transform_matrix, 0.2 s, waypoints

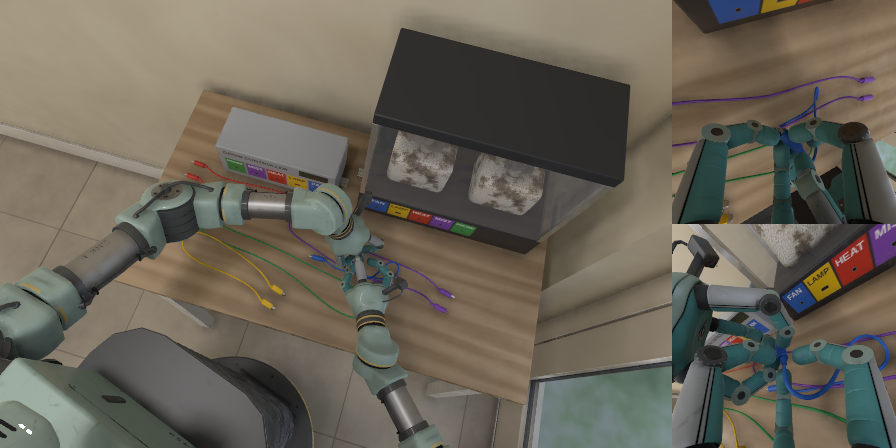R 563 -92 94, 76 57 -33, -9 -41 -91, 21, tips 0 -18 133, 16 9 132, -16 9 132. L 578 -78 87, 17 -30 -94, 45 -82 34, 10, tips 0 14 132, 10 -8 130, -8 -8 131. Base. Camera 245 -186 1101, 33 17 -93, 54 -84 4
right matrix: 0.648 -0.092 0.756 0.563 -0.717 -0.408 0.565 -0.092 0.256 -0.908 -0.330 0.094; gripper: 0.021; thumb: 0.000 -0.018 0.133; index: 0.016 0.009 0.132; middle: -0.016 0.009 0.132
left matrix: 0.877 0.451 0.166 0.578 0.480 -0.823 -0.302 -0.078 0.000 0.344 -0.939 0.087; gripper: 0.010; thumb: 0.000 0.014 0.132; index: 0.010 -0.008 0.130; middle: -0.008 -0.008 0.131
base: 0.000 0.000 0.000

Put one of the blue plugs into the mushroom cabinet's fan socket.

right matrix: 0.648 -0.093 0.756 0.563 -0.717 -0.408 0.565 -0.092 0.256 -0.908 -0.331 0.094; gripper: 0.012; thumb: 0.000 -0.013 0.133; index: 0.012 0.007 0.132; middle: -0.012 0.007 0.132
left gripper: 0.000; thumb: 0.000 0.009 0.129; index: 0.009 -0.003 0.128; middle: -0.006 -0.004 0.128
